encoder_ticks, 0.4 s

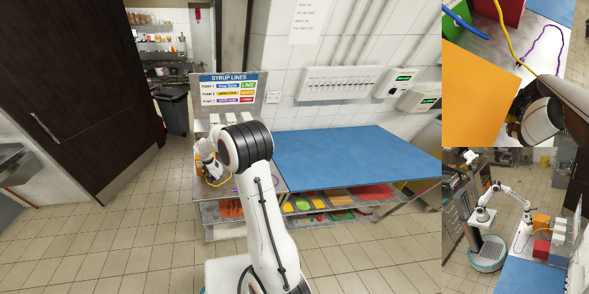R joints -17 30 103 -29 50 117, 644 150 53, 24 46 -86, -9 -87 -49, 13, tips 19 48 176, 33 84 178, 8 81 177, -15 61 79, -31 60 72. Torso joints 578. Base. Camera 24 144 795, 76 -10 -64, -14 -99 0
1860,2395,3222,1716,2612,3377,13,19,48,176,33,84,178,8,81,177,-15,61,79,-31,60,72,578,0,0,2048

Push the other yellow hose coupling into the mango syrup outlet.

1777,2471,3112,1475,2814,3466,0,25,78,165,31,68,172,8,70,171,-15,62,79,-31,60,72,578,0,0,2048
